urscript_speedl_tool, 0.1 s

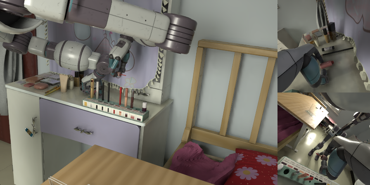R -75 356 1234, -11 99 5, -49 -1 -87, 6, tips 25 39 133, 27 75 135, 9 55 78. L -216 552 1491, 10 97 22, 93 -1 -37, 14, tips 24 -34 133, 26 -83 135, 8 -54 93. Base. Camera 551, 3 33 94, 100 -8 0

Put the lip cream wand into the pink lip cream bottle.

speedl(in_tool([0.000, 0.000, 0.000, 0.00, 0.00, 0.00]), a=5) # right
rq_move(255) # right
set_thumb([0.000, 0.000, 0.000]) # right
set_index([0.000, 0.000, 0.000]) # right
set_middle([0.000, 0.000, 0.000]) # right
speedl(in_tool([0.000, 0.000, 0.000, 0.00, 0.00, 0.00]), a=5) # left
rq_move(229) # left
set_thumb([-0.005, -0.028, -0.002]) # left
set_index([0.002, 0.029, 0.004]) # left
set_middle([0.000, 0.000, 0.000]) # left
set_base([0.000, 0.000, 0.00])
